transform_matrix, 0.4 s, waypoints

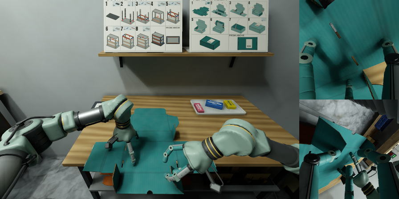R 367 -72 87, 6 68 -73, -4 73 68, 44, tips 0 -31 146, 25 15 147, -25 15 147. L 505 106 15, 0 0 -100, 0 100 0, 142, tips 0 81 147, 71 -41 147, -71 -41 147. Base. Head 0 31. Camera 114 -1 520, 86 0 -52, 0 -100 0
right matrix: -0.997 -0.042 0.059 0.367 0.009 0.732 0.681 -0.072 -0.072 0.680 -0.730 0.087; gripper: 0.044; thumb: 0.000 -0.031 0.146; index: 0.025 0.015 0.147; middle: -0.025 0.015 0.147
left matrix: -1.000 0.005 0.000 0.505 0.005 1.000 0.002 0.106 0.000 0.002 -1.000 0.015; gripper: 0.142; thumb: 0.000 0.081 0.147; index: 0.071 -0.041 0.147; middle: -0.071 -0.041 0.147
base: 0.000 0.000 0.000
head: -0.002 0.540

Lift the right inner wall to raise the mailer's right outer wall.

right matrix: -0.998 -0.043 0.056 0.375 0.007 0.730 0.683 -0.166 -0.070 0.682 -0.728 0.119; gripper: 0.043; thumb: 0.000 -0.030 0.146; index: 0.026 0.015 0.147; middle: -0.026 0.015 0.147
left matrix: -1.000 0.008 0.000 0.503 0.008 1.000 -0.009 0.106 0.000 -0.009 -1.000 0.007; gripper: 0.133; thumb: 0.000 0.077 0.148; index: 0.063 -0.038 0.149; middle: -0.067 -0.041 0.148
head: 0.001 0.543
